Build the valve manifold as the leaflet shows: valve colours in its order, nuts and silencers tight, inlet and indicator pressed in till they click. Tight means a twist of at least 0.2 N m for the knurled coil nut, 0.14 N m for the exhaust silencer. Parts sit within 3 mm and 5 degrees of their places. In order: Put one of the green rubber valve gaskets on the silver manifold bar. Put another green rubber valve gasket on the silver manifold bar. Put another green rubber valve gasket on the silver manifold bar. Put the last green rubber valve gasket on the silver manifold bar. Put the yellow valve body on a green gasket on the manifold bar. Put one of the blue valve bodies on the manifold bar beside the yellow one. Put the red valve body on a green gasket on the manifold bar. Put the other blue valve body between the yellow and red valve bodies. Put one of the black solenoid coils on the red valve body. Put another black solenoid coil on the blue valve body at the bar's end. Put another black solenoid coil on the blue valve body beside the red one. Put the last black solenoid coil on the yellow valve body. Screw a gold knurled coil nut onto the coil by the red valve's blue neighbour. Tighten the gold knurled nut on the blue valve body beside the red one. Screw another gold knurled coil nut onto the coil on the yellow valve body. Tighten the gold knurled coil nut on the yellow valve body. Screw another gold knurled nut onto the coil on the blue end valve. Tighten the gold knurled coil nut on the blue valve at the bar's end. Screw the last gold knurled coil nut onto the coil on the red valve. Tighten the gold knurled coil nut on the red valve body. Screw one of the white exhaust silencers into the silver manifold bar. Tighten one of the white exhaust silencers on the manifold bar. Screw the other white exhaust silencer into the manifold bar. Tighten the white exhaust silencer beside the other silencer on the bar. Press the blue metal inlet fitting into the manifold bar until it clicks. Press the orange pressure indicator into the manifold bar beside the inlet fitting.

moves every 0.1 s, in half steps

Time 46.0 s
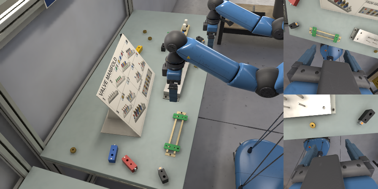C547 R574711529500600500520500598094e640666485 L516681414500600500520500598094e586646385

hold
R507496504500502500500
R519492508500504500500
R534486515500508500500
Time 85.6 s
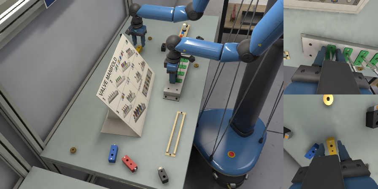C547 R474729562500600500591500459044e552667541 L520730480500600500530500596038e594665450

L500474500
L500450500
L501422498
L501414490500498500500
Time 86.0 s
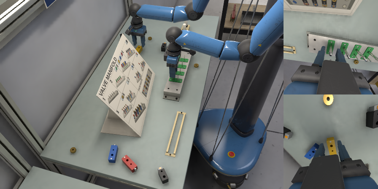C547 R474729562500600500591500459044e552667541 L520716480499600501529500596038e594665450

L500424474500494500500
L499444448498486499500
L500466419498480499500
L500484406500478500500
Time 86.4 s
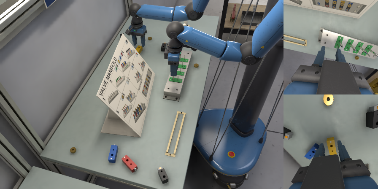C547 R474730562500600500591500459044e552667541 L520706467499600500518500598038e595666447

L499498413500478500500
L500506435498482499500
L500506459498488499500
L499502479
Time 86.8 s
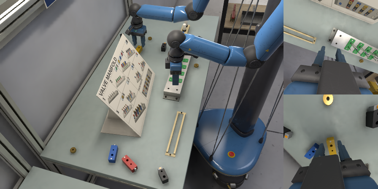C547 R474729562500600500591500459044e552667541 L520707454500600500507500600038e597667442

L501500493
hold
hold
R496508492 L500500500
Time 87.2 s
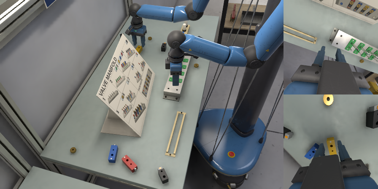C547 R474730562500600500591500459044e552667541 L520707454500600500507500600038e597667442

R494518485
R495528488
R497534495
R498528499
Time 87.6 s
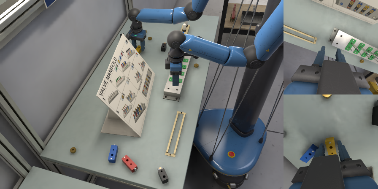C547 R473736559501600500591500459044e551667541 L520707454500600500507500600038e597667442

R500518500499500502460
R502508501499500502460
R502502501500500500460
hold
